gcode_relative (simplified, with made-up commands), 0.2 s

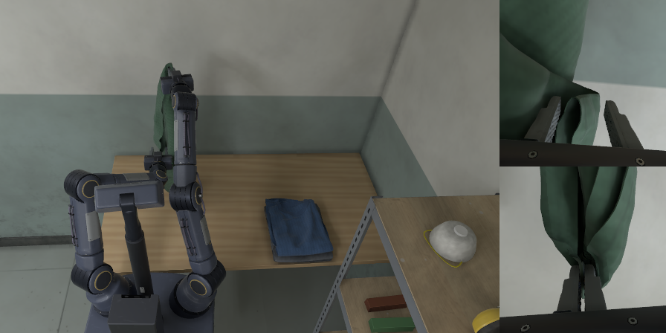R 626 -45 761, 95 29 -7, -29 96 0, 4. L 608 27 379, 98 9 -17, -9 100 0, 50. Base. Camera -730 -224 1603, 71 -8 -70, -3 -100 8

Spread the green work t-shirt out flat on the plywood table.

T1 G91 G1 X0.0 Y0.0 Z0.0 A0.0 B0.0 C0.0 S0.1
T2 G91 G1 X0.4 Y-0.3 Z0.1
